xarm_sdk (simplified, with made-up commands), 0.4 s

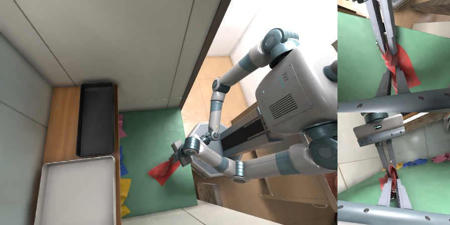R 483 117 828, 92 39 0, 36 -85 -37, 13. L 541 142 842, 24 9 -97, -36 93 0, 13. Base. Camera 695 259 1850, -16 -38 -91, -98 13 12
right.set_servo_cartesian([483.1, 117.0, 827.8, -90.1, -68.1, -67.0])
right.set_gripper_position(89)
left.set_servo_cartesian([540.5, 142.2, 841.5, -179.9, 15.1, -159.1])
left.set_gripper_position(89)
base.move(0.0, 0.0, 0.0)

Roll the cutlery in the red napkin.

right.set_servo_cartesian([483.1, 117.1, 827.7, -90.2, -68.1, -66.8])
right.set_gripper_position(57)
left.set_servo_cartesian([540.4, 142.1, 841.7, -179.9, 15.1, -159.1])
left.set_gripper_position(68)
base.move(0.0, 0.2, 0.0)
